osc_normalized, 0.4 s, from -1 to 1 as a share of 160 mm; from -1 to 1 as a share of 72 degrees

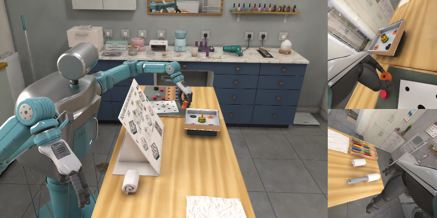R 465 -553 1072, 0 0 -100, 87 -50 0, 96, tips 15 -12 123, 21 106 124, 4 106 125. L 572 421 887, 0 0 -100, -91 42 0, 15, tips 15 -26 124, 15 -67 125, 6 -44 69. Base. Camera 836 -1047 1588, -23 87 -44, 97 26 1

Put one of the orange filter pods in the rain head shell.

[0.000, 0.000, 0.000, 0.000, 0.000, 0.000, -1.00, 0.000, 0.000, 0.000, 0.000, 0.000, 0.000, 0.000, 0.000, 0.000, 0.018, -0.010, 0.249, 0.000, 0.000, 0.017, 0.99, -0.006, 0.039, 0.011, -0.005, -0.039, 0.012, 0.001, -0.004, -0.025, 0.000, 0.000, 0.000]
